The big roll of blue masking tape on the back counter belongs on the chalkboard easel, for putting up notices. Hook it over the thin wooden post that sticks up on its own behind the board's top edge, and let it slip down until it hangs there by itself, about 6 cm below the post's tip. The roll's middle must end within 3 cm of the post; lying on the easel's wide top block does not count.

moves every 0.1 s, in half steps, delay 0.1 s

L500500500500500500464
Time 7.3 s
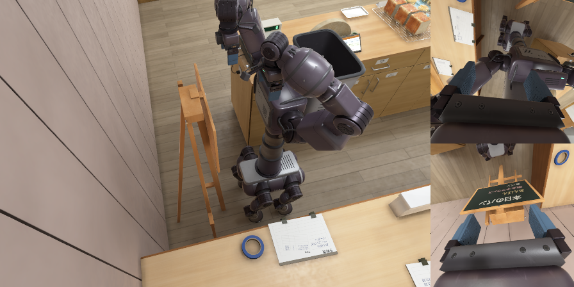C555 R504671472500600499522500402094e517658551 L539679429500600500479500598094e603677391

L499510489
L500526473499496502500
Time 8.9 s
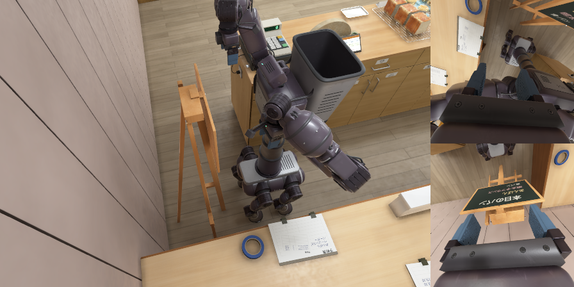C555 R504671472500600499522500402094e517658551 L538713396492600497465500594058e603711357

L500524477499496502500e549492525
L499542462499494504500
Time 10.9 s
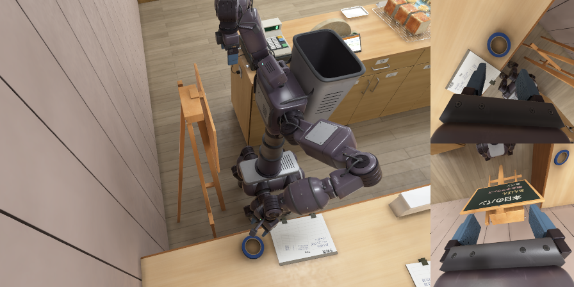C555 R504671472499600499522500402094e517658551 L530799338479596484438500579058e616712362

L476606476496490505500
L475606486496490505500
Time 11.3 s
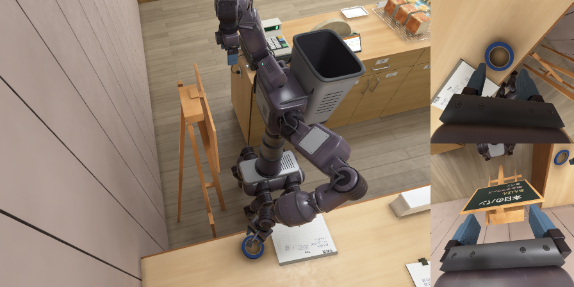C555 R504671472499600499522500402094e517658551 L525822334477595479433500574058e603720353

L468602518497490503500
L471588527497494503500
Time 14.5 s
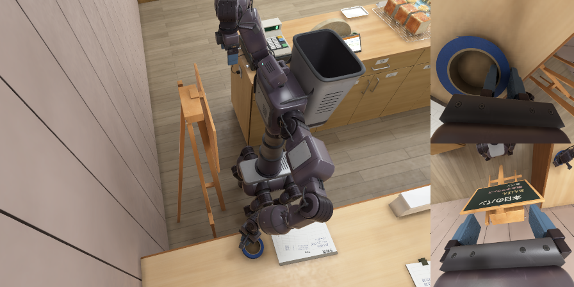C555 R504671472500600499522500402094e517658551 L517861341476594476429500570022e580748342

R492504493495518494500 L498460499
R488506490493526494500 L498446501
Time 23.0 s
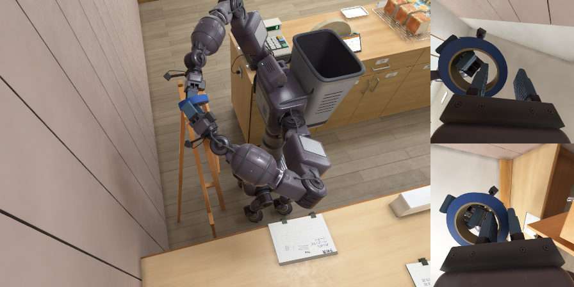C555 R464691428487546412468582548023e508663545 L466676413443459571474427437050e568722348

R484486554506508495500 L511522468
R484490570513516491500 L512524466
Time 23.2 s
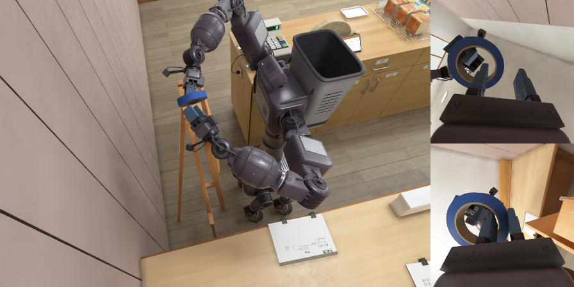C555 R462689433486547413470582549023e509662548 L467678410443459571474427437050e571722347

R485498581518522489500e544480536 L513524468500500500540
R484508583521524485500e536486535 L512518472500500500540
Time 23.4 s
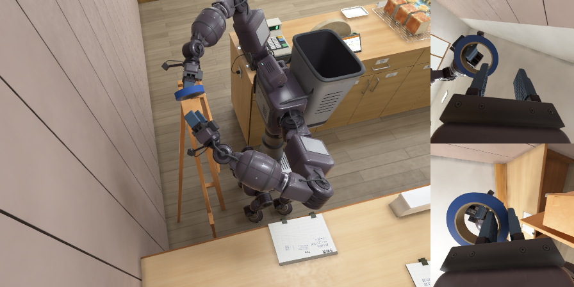C555 R460689441482552416476580555023e513660551 L468680406443459571474426437050e574723347

R480518582523526484500e530490534 L506514481500500500540
R481524580523526486500e525492528 L501508490500500500540
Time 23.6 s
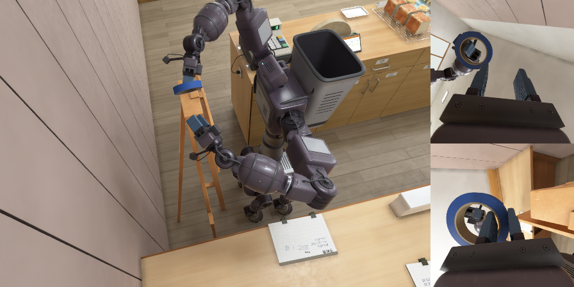C555 R459690450478559423486577563023e517659555 L470682403443459571475426437050e577723347

R483526578523526486500e521496529 L501504498500500500540
R486528575523526486500e513498527 L502500501500500500530
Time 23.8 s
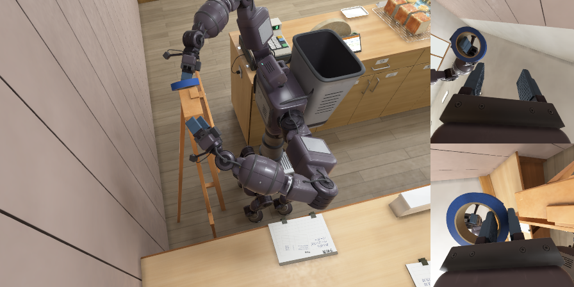C555 R457693458474567430497572570023e519658559 L470683402443459571475426437071e578723347

R487530573523526486500e507500525
R486534571523526484500e502502523
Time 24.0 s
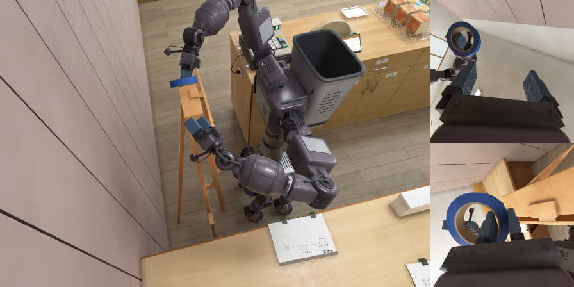C555 R456696466472574439508566575023e521658562 L470683403443459571475426437090e578723347

R487534567521526485500e496504522
R488532557518522487500e492506519
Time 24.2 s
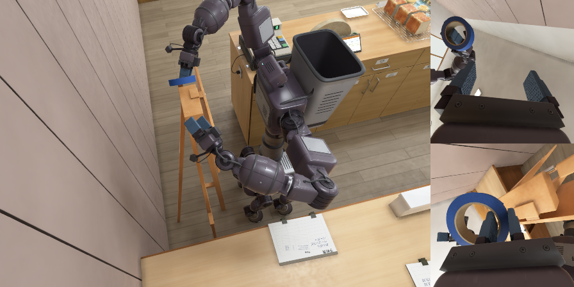C555 R454699474471580448519558579023e521658565 L470683403443459571475426437094e578723347

R490526547515518490500e491506516
R494518534512514493500e492504512
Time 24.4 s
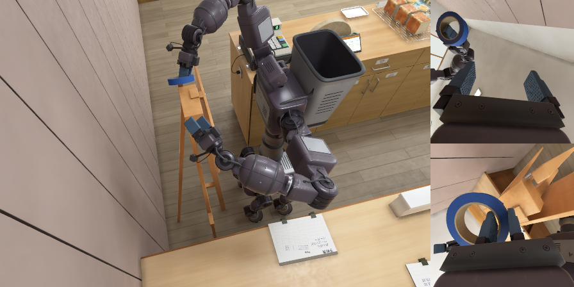C555 R453703480471585455528552581023e520658567 L470683403443459571475426437094e578723347

R496512522508508494500e494504507
R499506510503504497500e497502503
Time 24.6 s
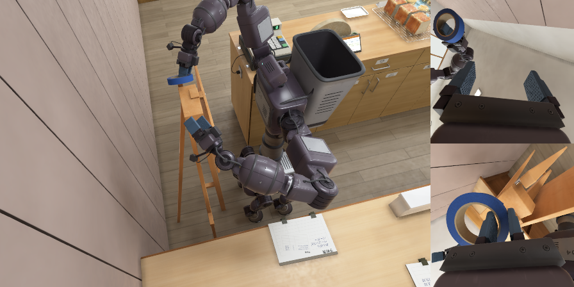C555 R452705483471587460533548581023e520659568 L470683403443459571475426437094e578723347

Re498502501
hold
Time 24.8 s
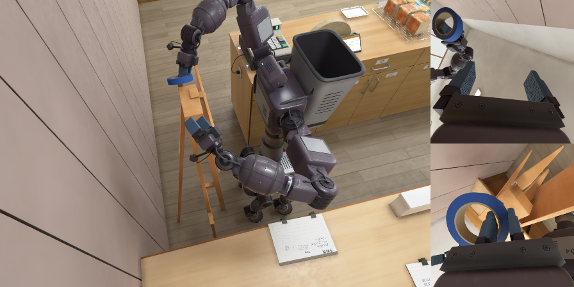C555 R452705484471588461534547581023e519659569 L470683403443459571475426437094e578723347

hold
hold
R496504515e490506520
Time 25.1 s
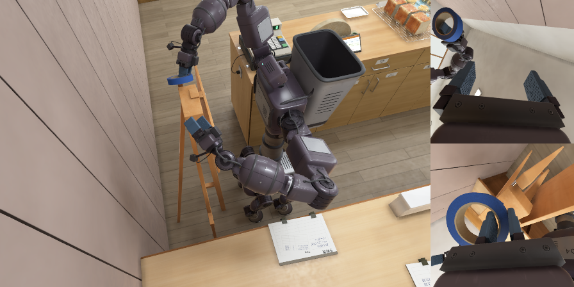C555 R452705484471588461534547581023e519659569 L470683403443459571475426437094e578723347

R491506533e480516540
R486510548500500500500e473526557
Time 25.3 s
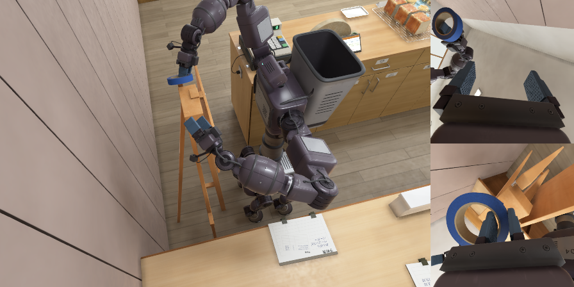C555 R452705485471588461534547581023e518660570 L470683402443459571475427437094e578723347

R484514556e468534566
R485518560e469540572
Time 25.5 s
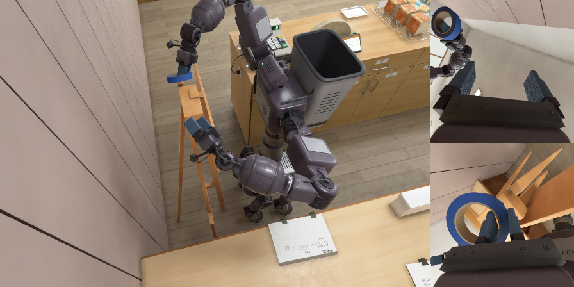C555 R451707490471588461534547581023e516662576 L470683403443459571475426437094e578723347

R484524562502498501500e469546572
R486540556e468548566
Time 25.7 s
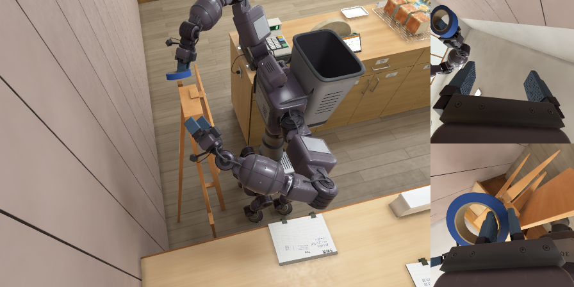C555 R449709496471588461534547581023e512667584 L470683403443459571475426437094e578723347

R487552544e467548555
R492556527e472540540
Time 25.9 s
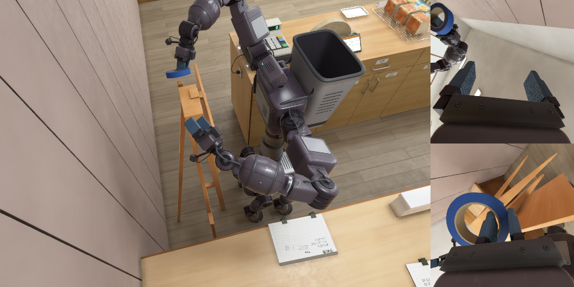C555 R447713503471588462533546582023e509672591 L470683403443459571475426437094e578723347

R496552513e481526522
R499544504
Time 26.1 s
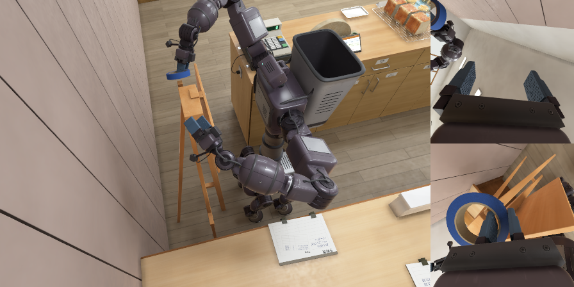C555 R446719506471588462533546582023e506676596 L470683403443459571475426437094e578723347

R500536500
R500526500 L500500500
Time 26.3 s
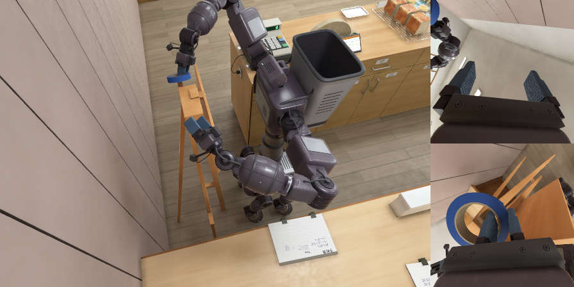C555 R446724507471588462533546582023e504678597 L470683403443459571475426437094e578723347

R500518500
R500508500
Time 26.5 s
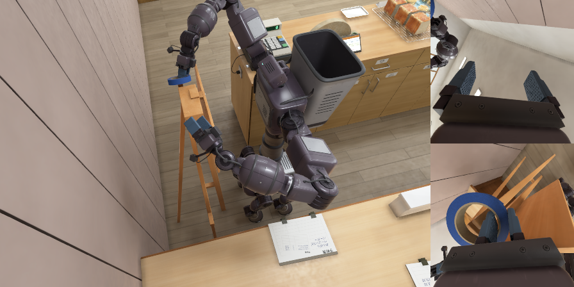C555 R446727506472588462533546582023e504678597 L470683403443459571475426437094e578723347

hold
hold
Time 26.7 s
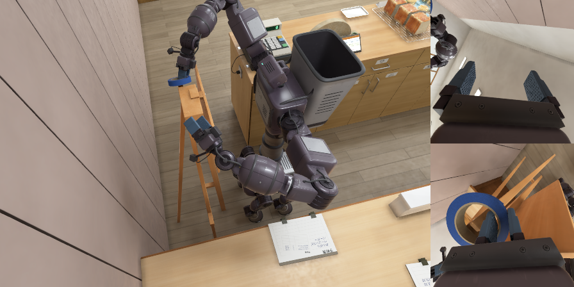C555 R446728506472588462533546582023e503679597 L470683403443459571475426437094e578723347

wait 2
R500502500
R500506500
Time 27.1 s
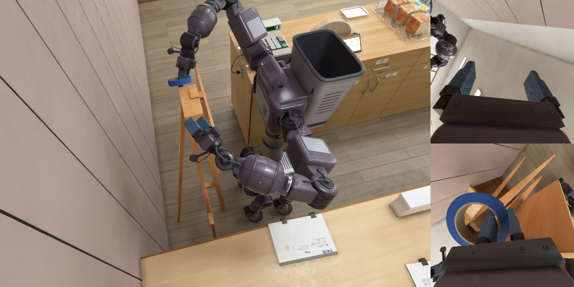C555 R446728506472588462533546582023e504679597 L470683403443459571475426437094e578723347

R500508500
R500508500
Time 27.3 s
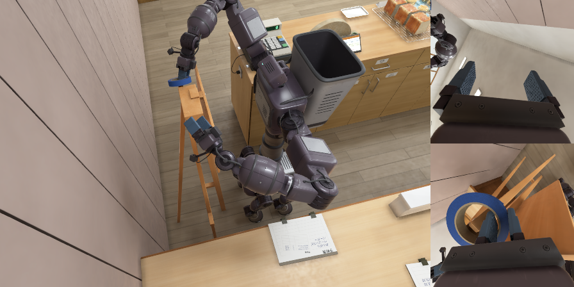C555 R446729506471588462533546582023e503679597 L470683403443459571475426437094e578723347

R502508501
R502508501
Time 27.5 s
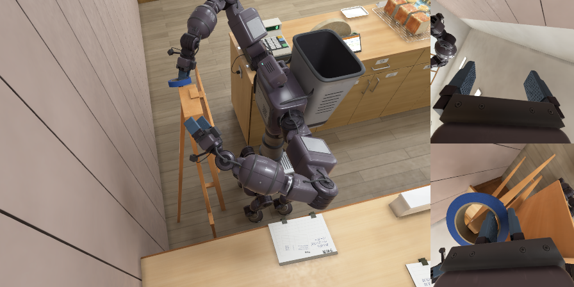C555 R446730506472588462533546582023e503679597 L470683403443459571475426437094e578723347

R500506500
R500506500
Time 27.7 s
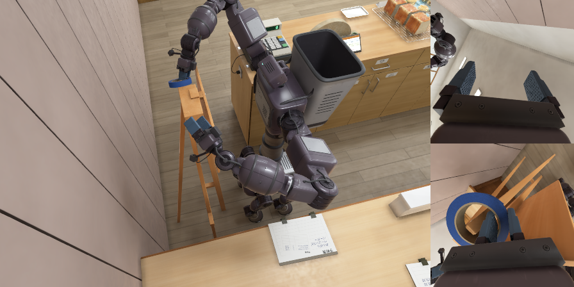C555 R446731506472588462533546582023e503679597 L470683403443459571475426437094e578723347

R500498500
hold
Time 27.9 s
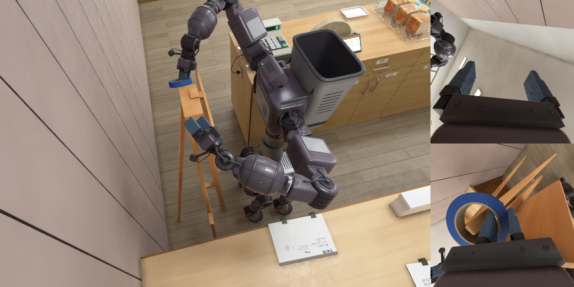C555 R446731507472588461533547582023e503679598 L470683403443459571475426437094e578723347

hold
hold
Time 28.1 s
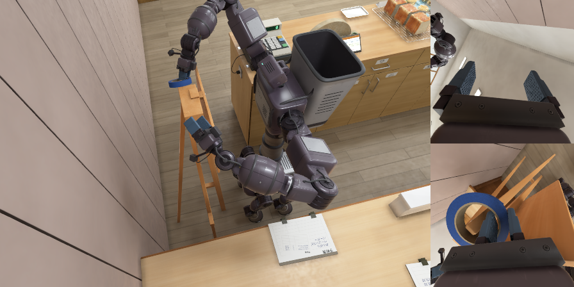C555 R446731506472588462533546582023e503679597 L470683403443459571475426437094e578723347

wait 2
R498500499500500500511
hold
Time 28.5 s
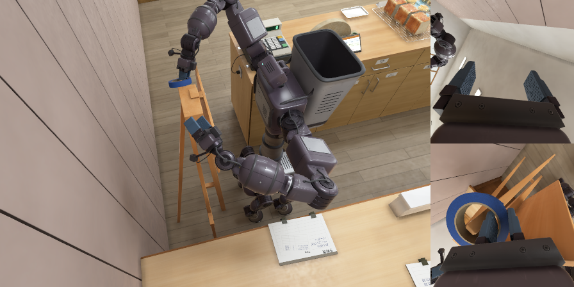C555 R446731507472588462533546582023e503679597 L470683403443459571475426437094e578723347

R500500500
hold
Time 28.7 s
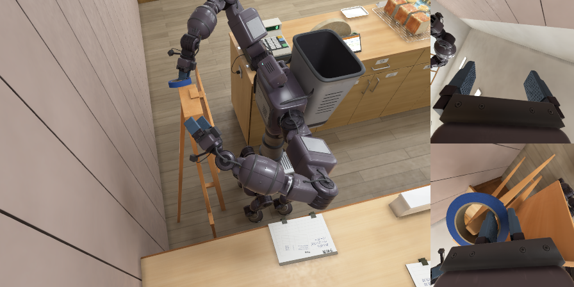C555 R446731506472588462533546582030e503679597 L470683403443459571475426437094e578723347

hold
hold
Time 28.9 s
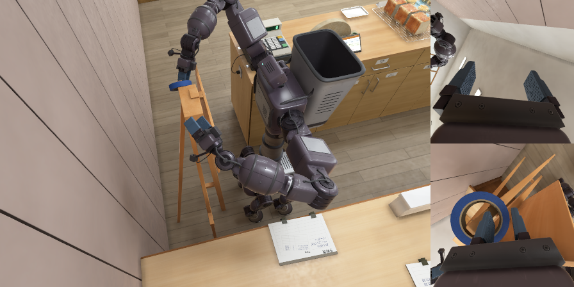C555 R446731507472588462533546582034e503679597 L470683403443459571475426437094e578723347

R500496500
R503484503
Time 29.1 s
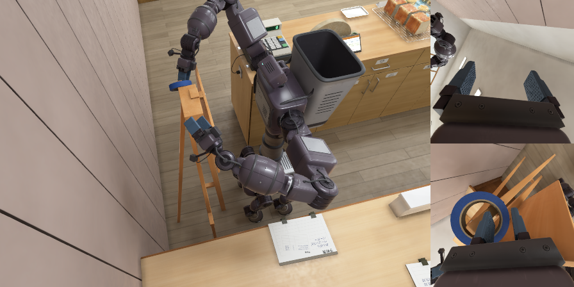C555 R446731507472588462533546582034e503679597 L470683403443459571475426437094e578723347

R505472506
R508458509e504506514
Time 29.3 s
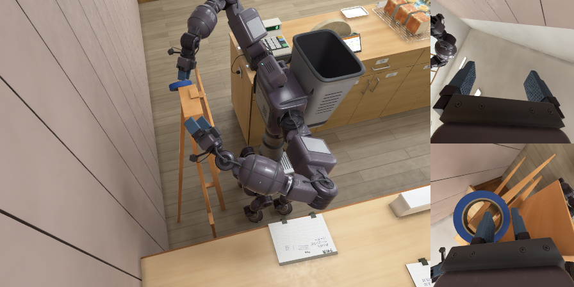C555 R446729507471588462533546582034e503679597 L470683403443459571475426437094e578723347

R509448511e503510518
R508436515
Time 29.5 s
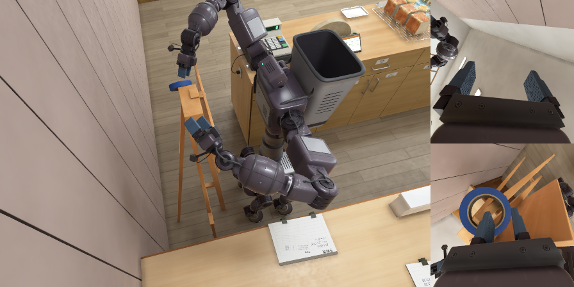C555 R447724508471588462533546582034e504679599 L470683403443459571475426437094e578723347

R510428515500500500540
R511426512500500500540
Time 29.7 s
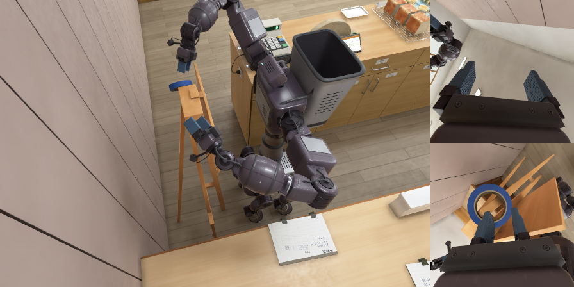C555 R448716510472588462533546582034e505680601 L470683403443459571475426437094e578723347

R511434512500500500540
R507446510500500500540
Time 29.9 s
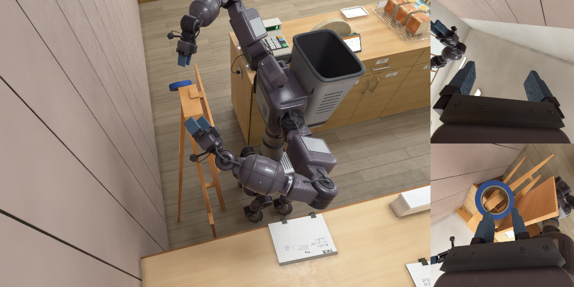C555 R450709511472588462533546582034e507679601 L470683403443459571475426437094e578723347

R504462509500500500540
R501480504500500500540
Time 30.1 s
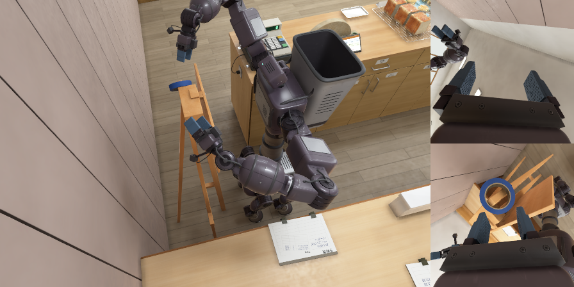C555 R450703512472588462533546582059e508679601 L470683403443459571475426437094e578723347

R502494501500500500528
hold
